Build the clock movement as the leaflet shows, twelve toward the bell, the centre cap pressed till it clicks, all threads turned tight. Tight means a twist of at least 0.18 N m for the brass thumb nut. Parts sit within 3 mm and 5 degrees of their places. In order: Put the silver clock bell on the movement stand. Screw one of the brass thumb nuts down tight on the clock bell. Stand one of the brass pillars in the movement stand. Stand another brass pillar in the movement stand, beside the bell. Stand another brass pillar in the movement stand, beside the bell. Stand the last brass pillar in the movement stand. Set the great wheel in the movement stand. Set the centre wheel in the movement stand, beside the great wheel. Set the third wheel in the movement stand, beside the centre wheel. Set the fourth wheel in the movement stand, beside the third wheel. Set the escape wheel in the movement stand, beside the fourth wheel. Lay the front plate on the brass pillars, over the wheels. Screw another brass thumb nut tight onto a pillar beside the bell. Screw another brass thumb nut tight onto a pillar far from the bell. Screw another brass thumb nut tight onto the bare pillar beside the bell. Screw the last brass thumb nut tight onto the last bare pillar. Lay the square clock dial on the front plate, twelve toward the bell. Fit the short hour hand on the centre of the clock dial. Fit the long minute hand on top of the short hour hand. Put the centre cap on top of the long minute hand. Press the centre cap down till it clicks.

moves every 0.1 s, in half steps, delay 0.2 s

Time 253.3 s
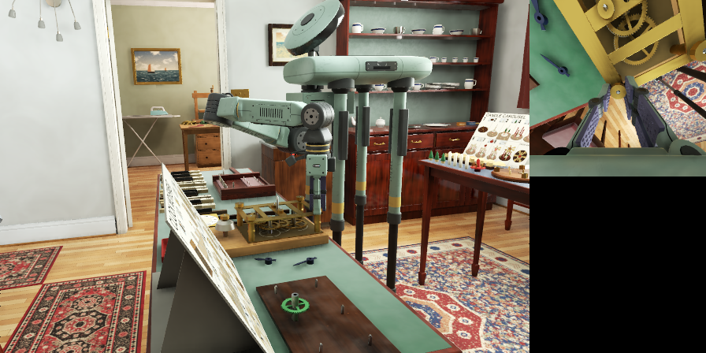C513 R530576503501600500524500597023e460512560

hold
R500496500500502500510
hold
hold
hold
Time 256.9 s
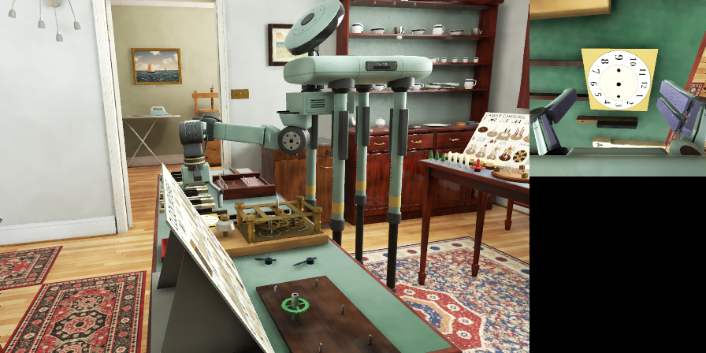C513 R442592541509600502404509474120e433536629

R500530500
R504518502
R508510502499500503500
R508506502499500505500
R503504501498500508500
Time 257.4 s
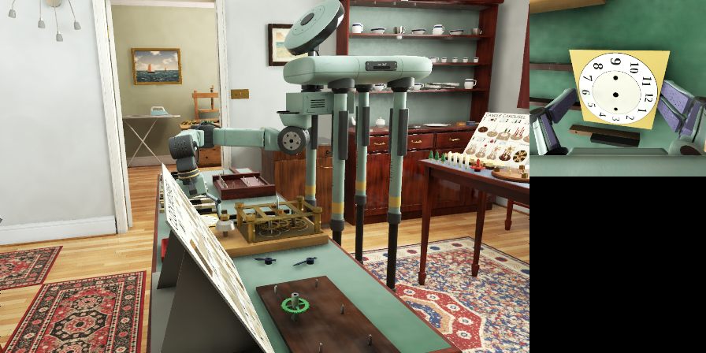C513 R442599541515599504405515474120e432541629

R501504502497500511500
R500504500497500511500
R500502500497500514500
R499498498496500516500
hold
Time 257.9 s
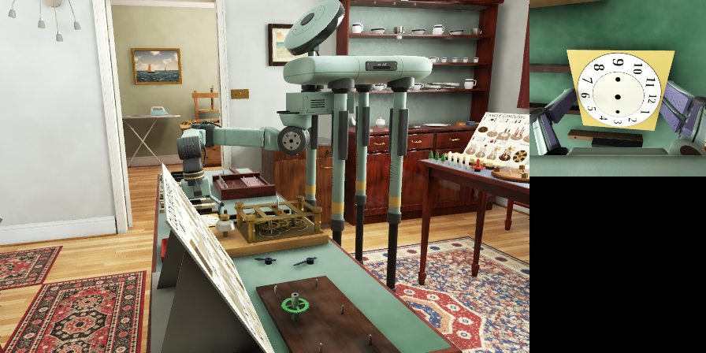C513 R443601541507600502404507474120e433539630

hold
R500500500
hold
R500500500500500500480
hold
hold
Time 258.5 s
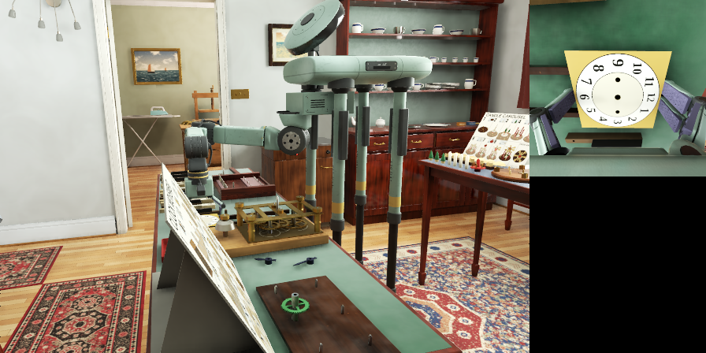C513 R443600541500600500403500474120e433538631

hold
hold
hold
R500496500
R500478500
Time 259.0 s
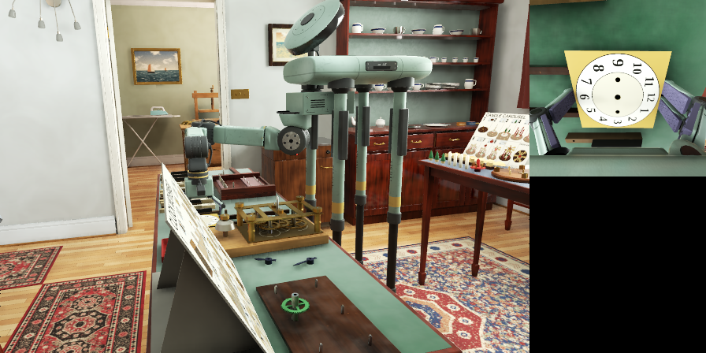C513 R443600541500600500403500474120e433538631

R500450500
R503414498
R515386493
R538382482
R564392466500498500500e505446450
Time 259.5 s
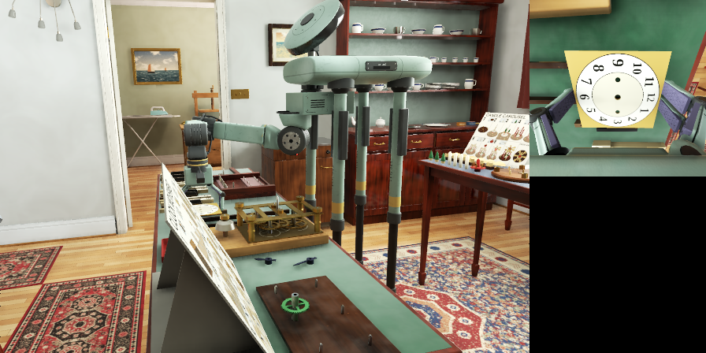C513 R444585541500600500403500474120e434530630

R589424454
R609452444500496500500
R618480441
R619494438500496500500
R623500438
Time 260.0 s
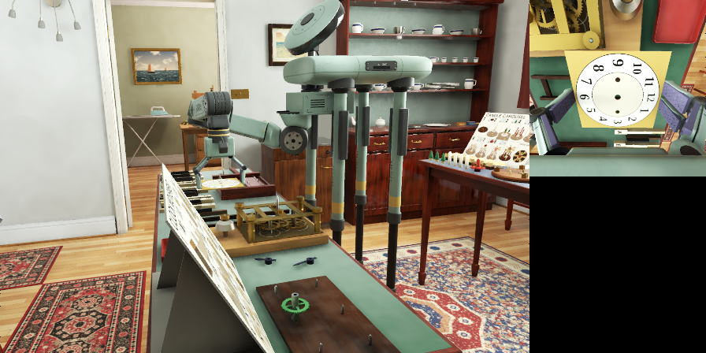C513 R467567529499600500404499472120e435518612

R620500440499496498500
R614500441
R600504449499498498500
R575510462500498500500
R548514476
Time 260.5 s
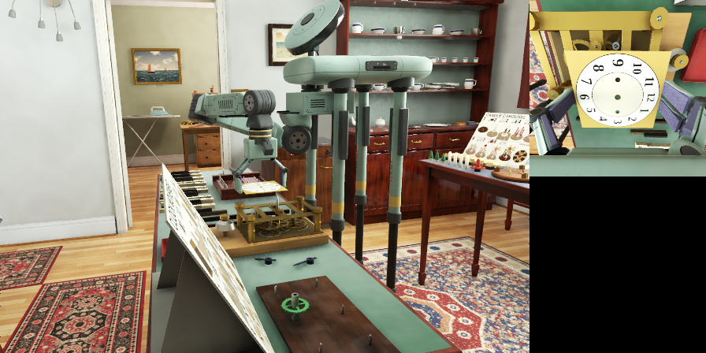C513 R497568513500600501405500470120e443513585

R521510488
hold
hold
hold
R500504500
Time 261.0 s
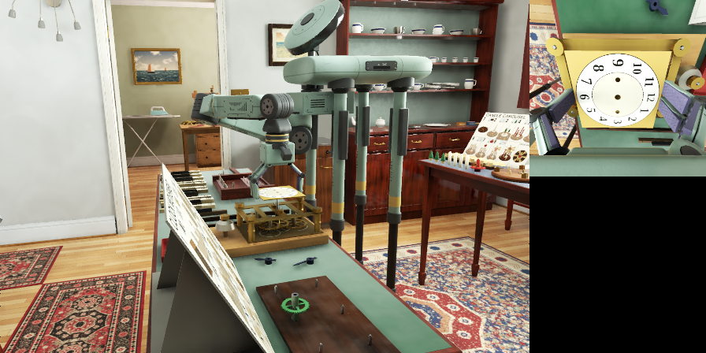C513 R503570510500600500405500469120e446513579

R499512498
R499514498
R500512500
R500508500
hold
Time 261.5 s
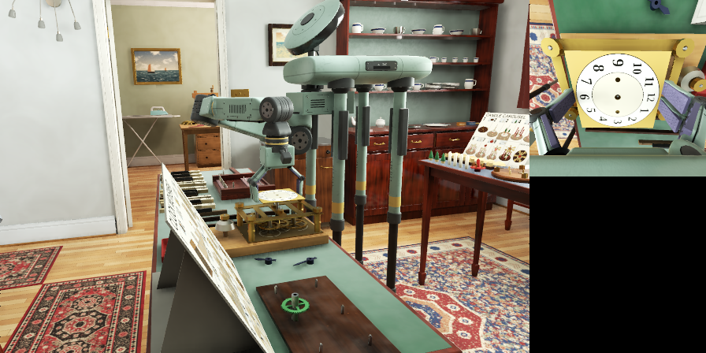C513 R503572510500600500405500469120e446514579

hold
hold
R500514500
R500532500
R501534502
R501526502
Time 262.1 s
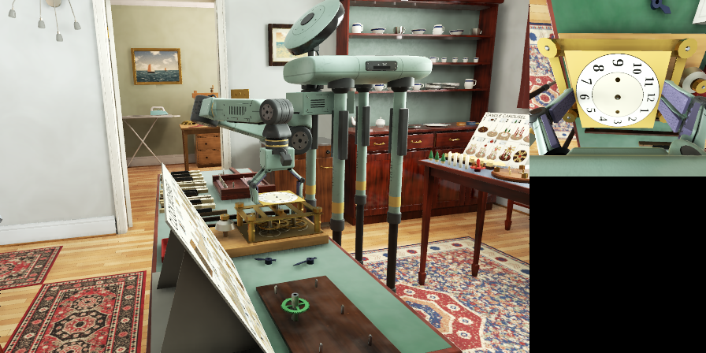C513 R503575510500600500405500469120e445515578

R500512500
hold
hold
R500502500500500500510
hold
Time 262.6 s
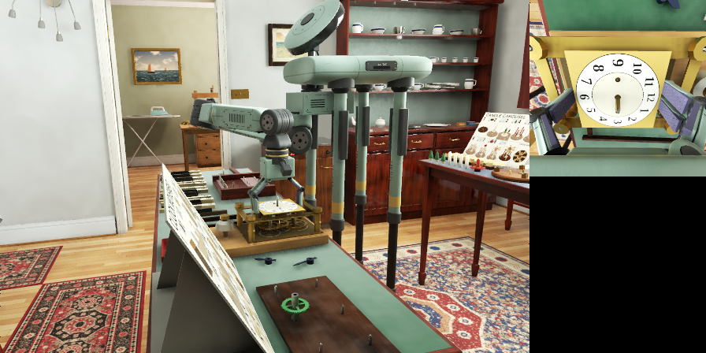C513 R503580510500600500405500469120e445517578

R501500495
R504494484
R508490474
R510490470
R511482468
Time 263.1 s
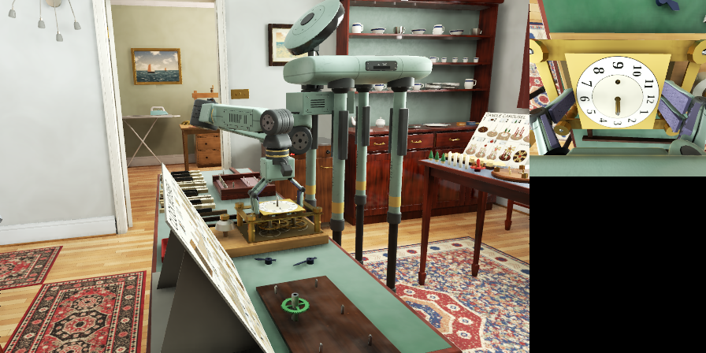C513 R504580508500600501405500469120e446517576

R509470472e512496481
R505448474497510499500
R498430478500530500500
R493428469500558500460
R488452456500584500460e520488479
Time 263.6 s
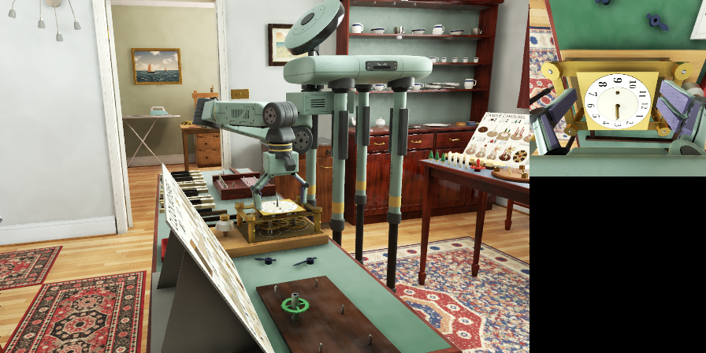C513 R505572501500600500403500474120e450513572

R485480448500598500460e519504473
R483496445500604500460e523496472
R484498442498608501460e527486475
R484498442498608501460e523506468
R483504445500606500460e522514466
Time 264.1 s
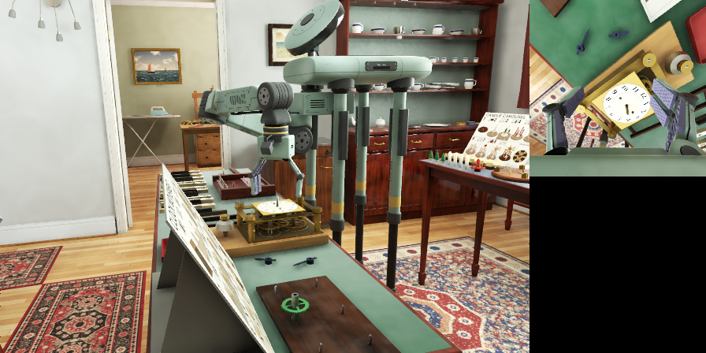C513 R502563489500600501414500551094e456510565

R484512447500604500460e525504468
R485528448499598503460e525504471
R488554453498586501500
R489578467498566501500
R491590477498544501500
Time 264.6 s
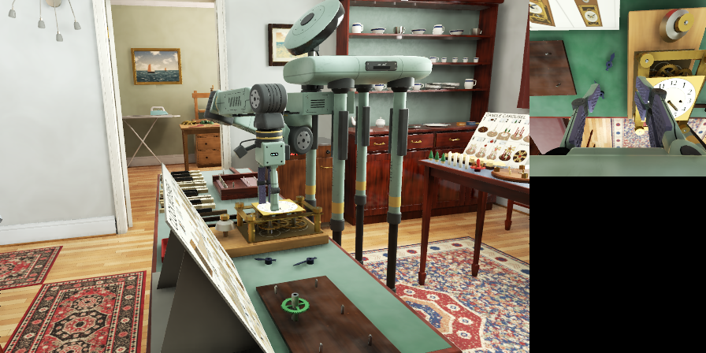C513 R498566475500600501489499599048e462513557

R497584488498522501500
R500566496500508500500
R500544500
hold
R500504500
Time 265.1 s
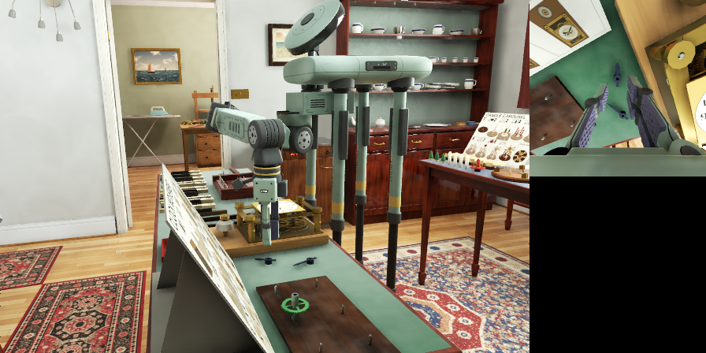C513 R497587471500600501517499598031e462521554

hold
hold
R499520498
R499540498
R500548500
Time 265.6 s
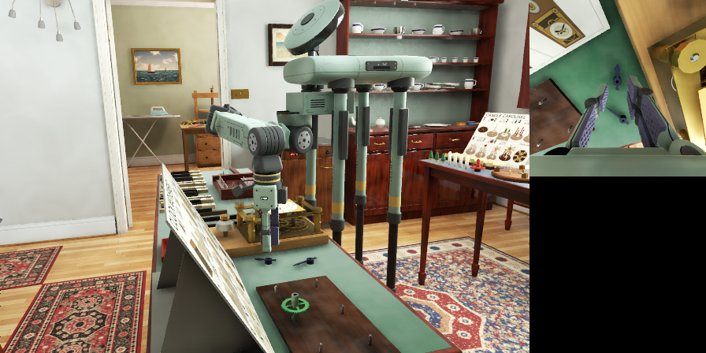C513 R497589471500600500517500599031e462522553

R500536500497500499476
R500520500
R500508500500500500500
hold
R500500500
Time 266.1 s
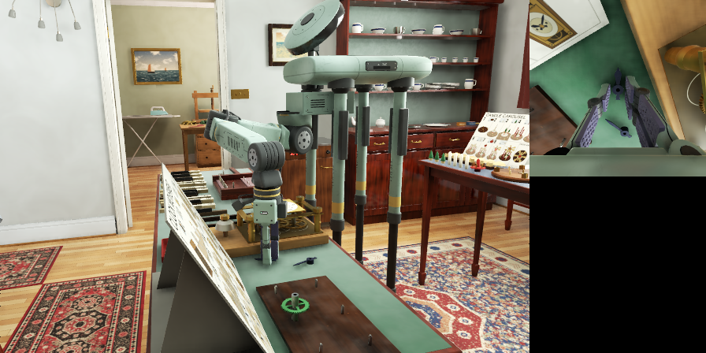C513 R496597471500600500517500599017e461525553

hold
R500496500
R500478500
R500452500
R498416501
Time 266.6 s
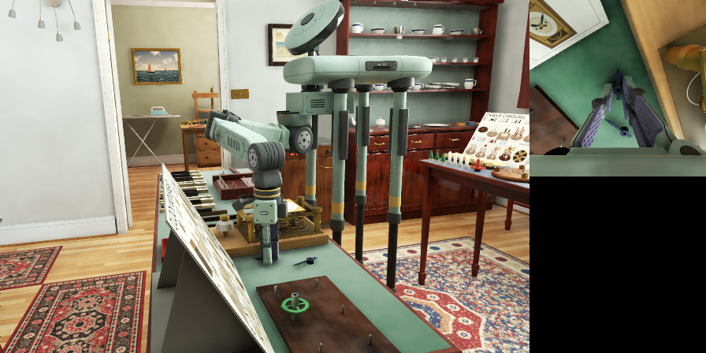C513 R497596471500600500517500599016e461525553

R501392506500494500500
R504380523500474500500
R508382544500454500500
R512408570500428500500
R515440587503410501500
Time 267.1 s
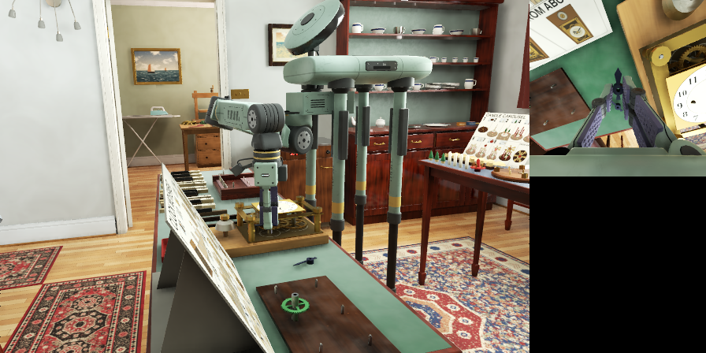C513 R497569475500600499500501600016e461512558

R517470595503400501500
R517490595503398501500e455514553
R517502597502398499500
R515506591502402499500
R512510574502422499500
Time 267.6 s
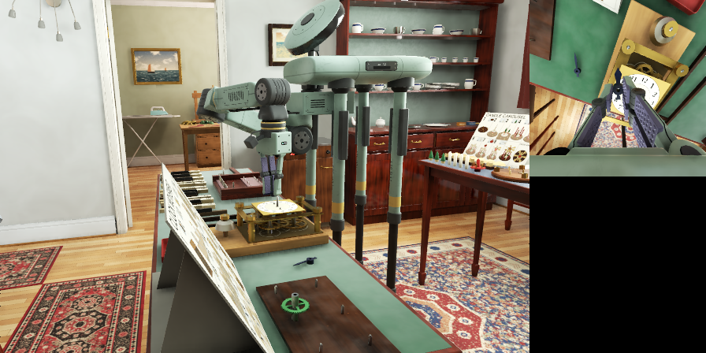C513 R502560499500600499424500565016e450511573

R508514549503448501500
R504512523503474501500
R502506508502490499500
hold
hold
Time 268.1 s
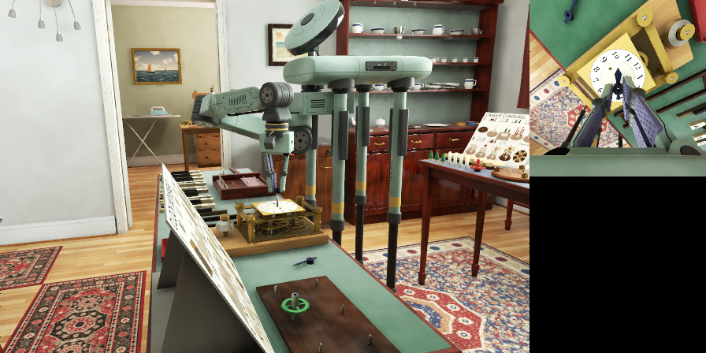C513 R503563510500600500404500528016e446514578

R500508500500502500500
R502514499500504500500
R500518500
R500516500
hold
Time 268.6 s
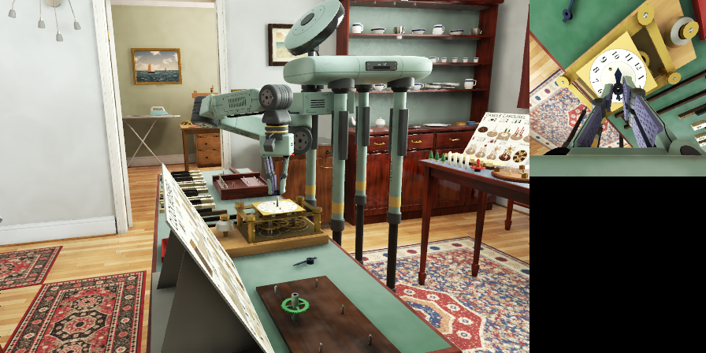C513 R504565510500600500405500530016e445515578

R500502500
hold
hold
R500518500
R500532500
R500534500
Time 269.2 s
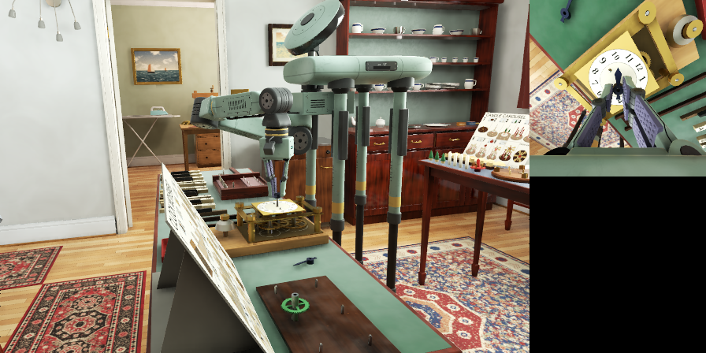C513 R503567510500600500405500530016e445516578

R500524500
R500514500
R500506500500500500511
hold
hold
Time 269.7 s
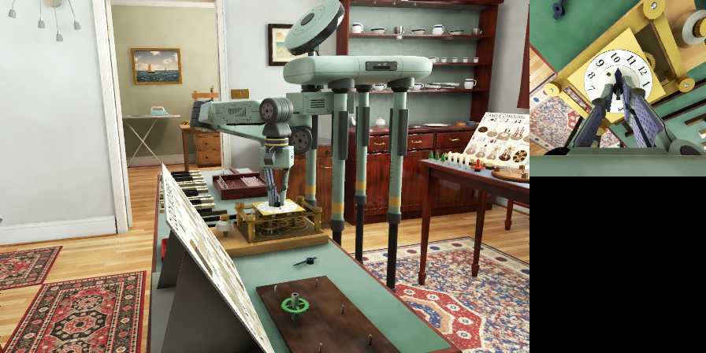C513 R503572510500600500405500530016e444519578

hold
R498498501
R500480500
R501460497500496500500e505490497
R507454484500470500500
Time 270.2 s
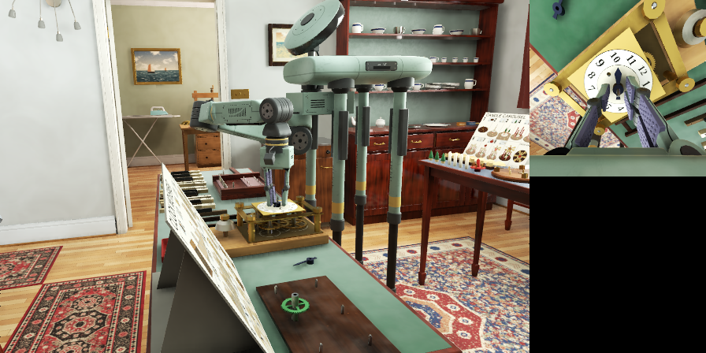C513 R503571510500600500405500530027e445518578

R515462467500442500500
R523478453500418500500
R526490447500406500504
R527496444500400500500
R525498445500398500500e535498453
